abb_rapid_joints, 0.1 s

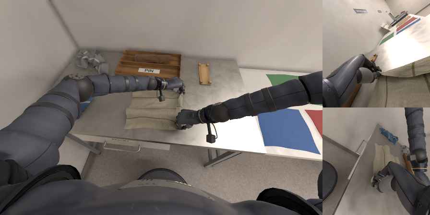R joints 98 36 -141 119 20 -8 56, 379 -65 888, 2 9 -100, 18 98 9, 0, tips 15 40 125, 21 49 125, 5 48 126, -12 47 122, -27 49 110. L joints 70 18 -105 65 -3 13 77, 613 -66 883, 19 -43 -88, -37 81 -47, 0, tips 19 -49 123, 25 -57 127, 5 -45 125, -13 -47 122, -27 -49 110. Torso joints 768. Base. Head 6 57. Camera 119 7 1466, 54 5 -84, 10 -100 0
T_ROB_R: MoveAbsJ [98.0,35.6,-141.3,118.8,20.0,-7.6,55.9], vmax, fine, tool0;
T_ROB_R: g_MoveTo 0.0;
T_ROB_R: Set_thumb [14.8,40.4,124.8];
T_ROB_R: Set_index [20.5,49.1,125.2];
T_ROB_R: Set_middle [4.9,48.0,125.8];
T_ROB_R: Set_ring [-12.3,47.1,122.0];
T_ROB_R: Set_little [-27.2,48.9,109.6];
T_ROB_L: MoveAbsJ [69.6,18.3,-105.4,65.2,-2.9,12.6,77.1], vmax, fine, tool0;
T_ROB_L: g_MoveTo 0.0;
T_ROB_L: Set_thumb [18.9,-49.5,122.7];
T_ROB_L: Set_index [25.2,-56.8,127.5];
T_ROB_L: Set_middle [4.9,-45.1,124.6];
T_ROB_L: Set_ring [-12.6,-47.0,121.8];
T_ROB_L: Set_little [-27.4,-48.9,109.6];
Set_torso [768.3];
Set_base [0.0,0.0,0.0];
Set_head [5.6,57.3];

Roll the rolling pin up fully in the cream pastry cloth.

T_ROB_R: MoveAbsJ [98.1,35.5,-141.4,118.7,20.1,-7.5,55.9], vmax, fine, tool0;
T_ROB_R: g_MoveTo 3.1;
T_ROB_R: Set_thumb [15.3,32.9,123.8];
T_ROB_R: Set_index [21.0,61.2,126.2];
T_ROB_R: Set_middle [4.3,62.6,125.7];
T_ROB_R: Set_ring [-13.4,64.4,122.5];
T_ROB_R: Set_little [-28.7,65.2,110.1];
T_ROB_L: MoveAbsJ [69.6,18.2,-105.3,65.1,-2.9,12.6,77.1], vmax, fine, tool0;
T_ROB_L: g_MoveTo 2.4;
T_ROB_L: Set_thumb [15.4,-32.6,123.6];
T_ROB_L: Set_index [21.0,-62.4,125.5];
T_ROB_L: Set_middle [4.1,-60.4,125.9];
T_ROB_L: Set_ring [-13.6,-66.4,122.8];
T_ROB_L: Set_little [-29.5,-69.7,110.6];
Set_head [5.6,57.2];
